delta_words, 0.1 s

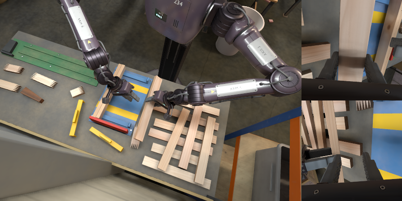R -36 773 323, 58 80 -17, -76 61 23, 38. L 54 805 320, -58 79 18, -76 -61 23, 44. Base. Camera 933, 6 92 38, 100 -6 0

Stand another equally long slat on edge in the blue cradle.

R right 27 down 5 near 14 tipnear 2 tipright 6 L left 13 up 1 away 13 tipaway 2 ccw 1 tipleft 7 close 10 B500500500
